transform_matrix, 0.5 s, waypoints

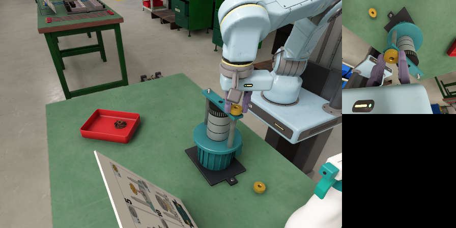R 589 275 1058, 0 0 -100, 90 -45 0, 28. Camera 901 626 1364, -33 -74 -58, -90 43 -2
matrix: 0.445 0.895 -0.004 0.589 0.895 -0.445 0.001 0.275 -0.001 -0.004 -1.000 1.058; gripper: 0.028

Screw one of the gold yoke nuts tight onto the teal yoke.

matrix: 0.979 0.203 -0.005 0.582 0.203 -0.979 0.004 0.268 -0.004 -0.004 -1.000 1.058; gripper: 0.000
